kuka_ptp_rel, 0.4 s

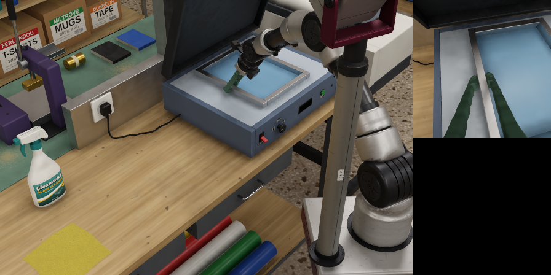R joints -25 43 6 87 -7 16 -10, 676 356 143, 47 30 -83, 67 -73 12, 19. Torso joints 247. Camera -1001 439 1274, 78 0 -63, -2 -100 -3

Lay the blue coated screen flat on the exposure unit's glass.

PTP_REL {A1 0.03, A2 0.23, A3 0.03, A4 -0.25, A5 0.03, A6 0.29, A7 -0.01}
GRIP(1.0)
